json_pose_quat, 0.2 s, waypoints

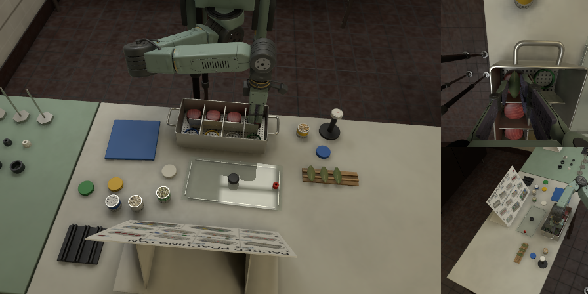R 528 134 66, 0 0 -100, 100 1 0, 23. Base. Camera 1271 94 933, -57 -6 -82, -10 99 0
{"arm": {"position": [0.528, 0.134, 0.066], "rotation": [0.001, -0.703, -0.711, 0.000], "gripper": 0.023}, "base": [0.000, 0.000, 0.000]}

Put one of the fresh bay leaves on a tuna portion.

{"arm": {"position": [0.527, 0.134, 0.066], "gripper": 0.038}}
